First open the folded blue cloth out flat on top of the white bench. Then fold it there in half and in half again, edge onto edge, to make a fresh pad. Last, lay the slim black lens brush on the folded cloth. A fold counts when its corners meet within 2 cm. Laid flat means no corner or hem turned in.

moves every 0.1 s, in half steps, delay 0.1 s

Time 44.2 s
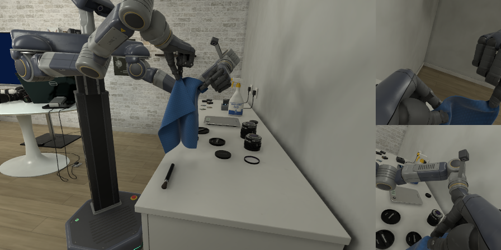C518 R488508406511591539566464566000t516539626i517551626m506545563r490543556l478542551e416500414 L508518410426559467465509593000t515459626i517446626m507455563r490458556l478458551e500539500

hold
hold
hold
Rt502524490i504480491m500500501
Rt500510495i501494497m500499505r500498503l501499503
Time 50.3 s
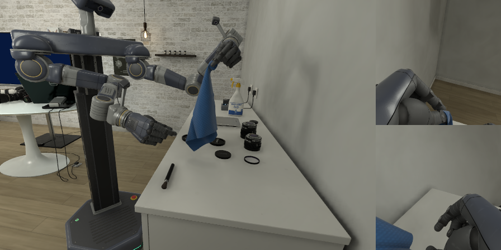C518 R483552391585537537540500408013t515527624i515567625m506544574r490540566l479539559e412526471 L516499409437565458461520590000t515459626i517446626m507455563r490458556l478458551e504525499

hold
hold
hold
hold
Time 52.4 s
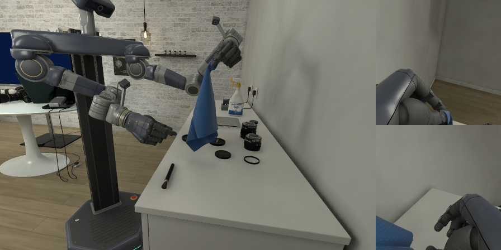C518 R483552391585538537540500408013t515527624i515567625m506544574r490540566l479539559e406542469 L516499409437565458461521590000t515459626i517446626m507455563r490458556l478458551e504525499

R498496500e465566471
Re464560467
Re462554464
Re462550462
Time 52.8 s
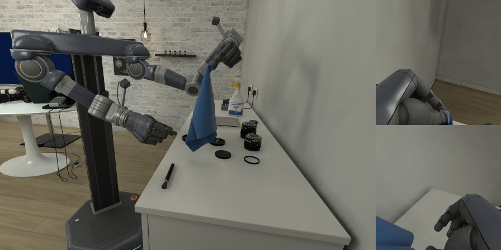C518 R483551390585538537539500408013t515527624i515567625m506544574r490540566l479539559e398557464 L516499409437565458461520590000t515459626i517446626m507455563r490458556l478458551e504525498

Re463546460
R498498502e465542459
Re467536457
R496498501500498498500e467530457
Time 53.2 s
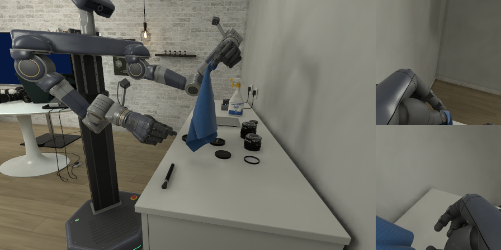C518 R483552390585538536539500408013t515527624i515567625m506544574r490540566l479539559e389567455 L516499409437565458461520590000t515459626i517446626m507455563r490458556l478458551e504525499

R496500501e469524458
Re471522460
R499498504500502500500t500502500i500497500e474518465
R501490518500514500500t500505499i500495499e479512490
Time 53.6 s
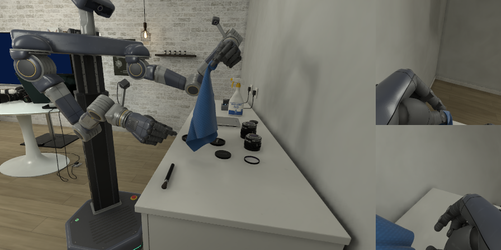C518 R483552391585538537540500408013t515527624i515567625m506544574r490540566l479539559e382573446 L516499409437565458461520590000t515459626i517446626m507455563r490458556l478458551e504525499

R504480535500526500500t500502500i500498500e489504524
R507472548500534502500t501506499i501495499r500500499e501494547
R509470550500538502500t500499501i500501501r499500500
R509470549500538500500t500504499i500496499r500500499l500500499
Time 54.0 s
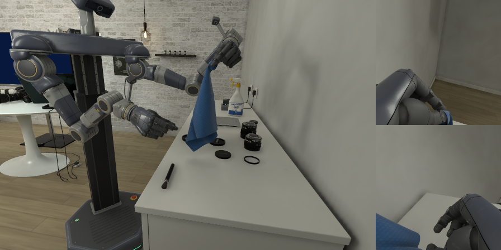C518 R484548396590539522523501403008t515530624i516563625m506544574r490540566l479539559e379574449 L516499409437565458461520590000t515459626i517446626m507455563r490458556l478458551e504525499

R514472545500538500500t500497501i499502501r500500501l500499500
R520472544500538502500l500500501
R528470546500538502500l500500501
R534466547500538502500t500499500i500501500
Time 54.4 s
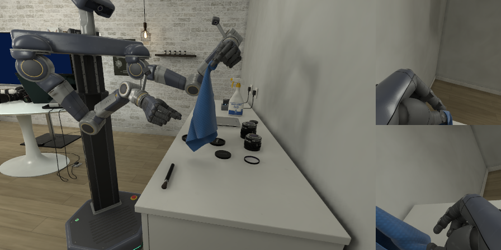C518 R488542406592539495495501400008t515530624i515563626m506544574r490540566l479539560e384568462 L516499409437565458461520590000t515459626i517446626m507455563r490458556l478458551e504525498

R537466543500536502500
R534470537500532502500
R527474529500526500500
R513484517500516500500
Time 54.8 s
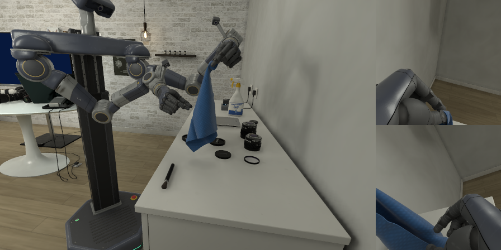C518 R497536415586541471468500405009t515529624i515564626m506544574r490540567l479539560e395556469 L516499409437565458461520590000t515459626i517446626m507455563r490458556l478458551e504525498

hold
hold
hold
R496498499
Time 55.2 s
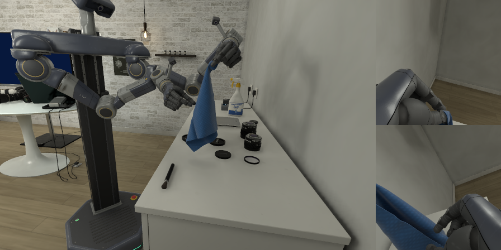C518 R498534417584541465461500408009t515529624i515564626m506544574r490540567l479539560e398552470 L516499409437565458461520590000t515459626i517446626m507455563r490458556l478458551e504525498

hold
R505498497
R518496493
R526496493
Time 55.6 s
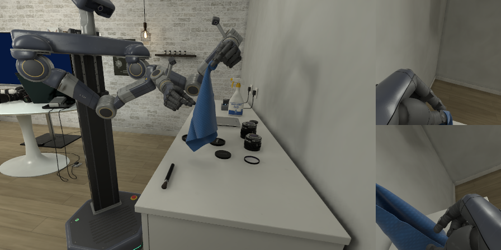C518 R499534417584541465461500408009t515529624i515564626m506544574r490540567l479539560e399552470 L516499409437565458461520590000t515459626i517446626m507455563r490458556l478458551e504525498

R527502497
R524506502
R517512505500498498500
R507520503500494498500
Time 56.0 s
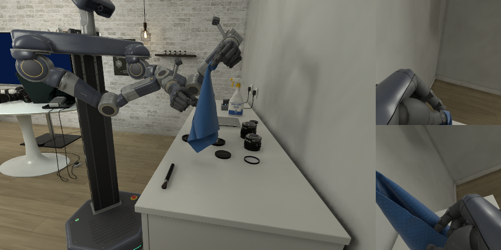C518 R506534416584541465461500408009t515529624i515564626m506544574r490540567l479539560e403548468 L516499409437565458461520590000t515459626i517446626m507455563r490458556l478458551e504525498

R498534500500490500500
R490540498500488500500
R488540498500488500500
R490538498500488500500e476528500
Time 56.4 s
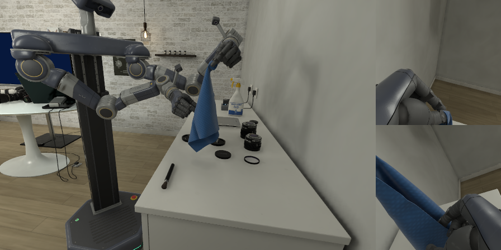C518 R506541416586541470467500405009t515529624i515564626m506544574r490540567l479539560e400553466 L516499409437565458461520590000t515459626i517446626m507455563r490458556l478458551e504525498

R490536498500490500500
R492526499500494500500
hold
hold
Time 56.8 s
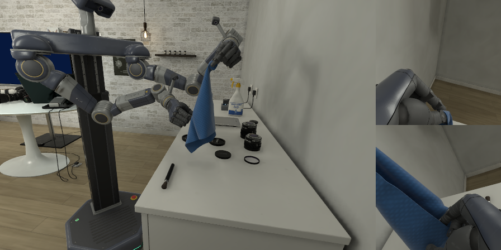C518 R505549416588541477474500403009t515529624i515564626m506544574r490540567l479539560e395558466 L516499409437565458461520590000t515459626i517446626m507455563r490458556l478458551e504525498

hold
hold
hold
hold
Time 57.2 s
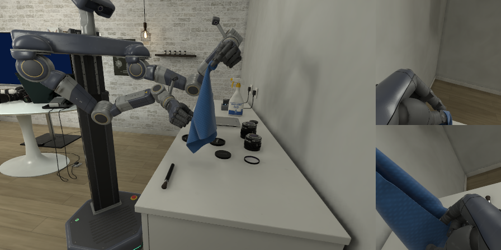C518 R505549416588541477475500403009t515529624i515564626m506544574r490540567l479539560e395558466 L516499409437565458461520590000t515459626i517446626m507455563r490458556l478458551e504525498

hold
hold
hold
R494498497500494500500t500503500i500496500
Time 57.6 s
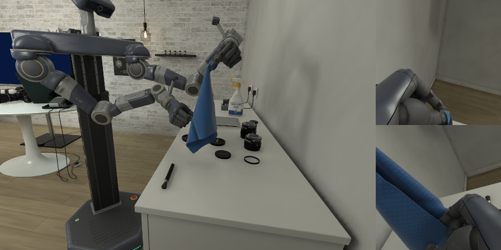C518 R505549416588541477475500403009t515529624i515564626m506544574r490540567l479539560e395558466 L516499409437565458461520590000t515459626i517446626m507455563r490458556l478458551e504525498

R493498495500490500500t500505500i500495500
R493500495500488498500i501494500
R493498495500488498500t500504500i501494500
R493498493498488500500t500504500i501494500
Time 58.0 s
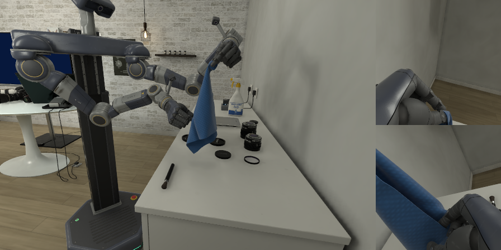C518 R505549415590541484482501402002t515534624i516559626m506544574r490540567l479539560e393560465 L516499409437565458461520590000t515459626i517446626m507455563r490458556l478458551e504525498

R493498493498488500500t500504500i501494500
Rt500504500i501494499
Rt500504500i501494499
Rt499505500i500495499
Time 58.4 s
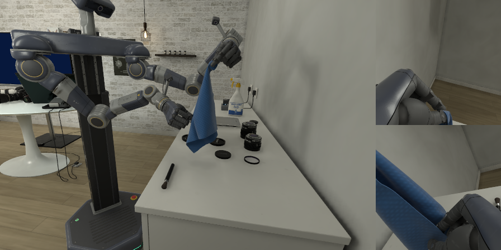C518 R504549414591541489488500401000t515538625i517553626m506544574r490540567l479539560e391562464 L516499409437565458461520590000t515459626i517446626m507455563r490458556l478458551e504525498

Rt499506500
Rt500507499i501495498
Ri500498499
R496498499t501511496i502490497m500500499r500500499l500500499
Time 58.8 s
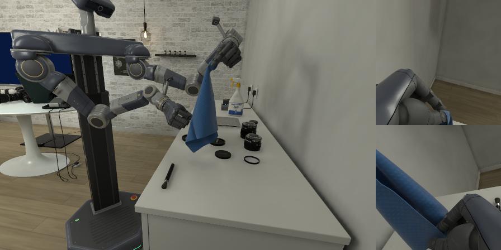C518 R504549414591541489488500401000t515540626i517553626m506544574r490540567l479539560e391562464 L516499409437565458461520590000t515459626i517446626m507455563r490458556l478458551e504525498

Rt502518493i503481493m500500497r500500497l501500497
Rt503524489i505475489
Rm500500497r500500497
Rm500500497r500500497l501500497
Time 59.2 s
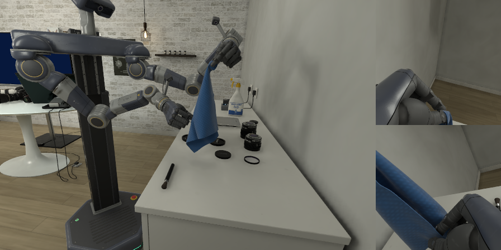C518 R504549414591541489488500401000t515540625i517551626m506544571r490540564l479539557e391562464 L516499409437565458461520590000t515459626i517446626m507455563r490458556l478458551e504525498

Rm500500497r500500497
Rm500500497r500500497
Rm500500497r500500497l500500498
Rm500500497l500500498
Rm500500497r500501497l500500498
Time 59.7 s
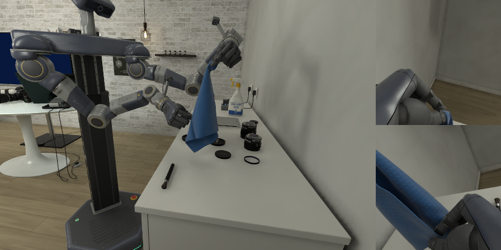C518 R504549414591541489488500401000t515540625i517551626m506544567r491540560l479539554e391562464 L516499409437565458461520590000t515459626i517446626m507455563r490458556l478458551e504525498

Rm500500497l500501498
Rm500501498
Rm500501498r499501499
Rl500501499
Rr499501499 L496498499500500498500
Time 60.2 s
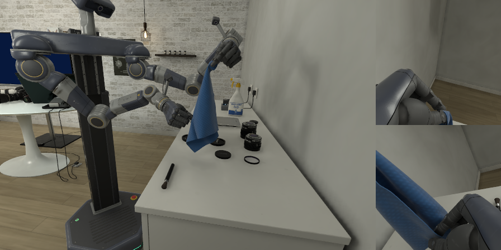C518 R504549414591541489488500401000t515540625i517551626m507545563r490541557l479540552e391562464 L516499409437565458461520590000t515459626i517446626m507455563r490458556l478458551e504525498

R493484493499500506500r500501499 L504498491500502490500
R487464481497502514500r500502499l500501500 L514496480499504482500
R481448472496504520500t503525490 L522496470501506474500
R480438466496504524500e539456507 L526496460502508468500
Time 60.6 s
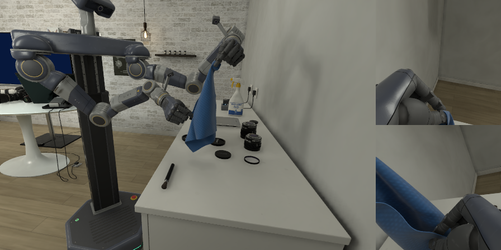C518 R502545411588547488487498401000t514539625i517551625m507545562r490543556l478541551e393560464 L519499406443571459466524591000t515459626i517446626m507455563r490458556l478458551e505523496

R478434463493506525500e544448506 L528498458502508466500
R478434465493506525500 L528498458500508465500
R480438464493506525500 L528502458500508465500
R483444462493506525500 L528506460500508465500
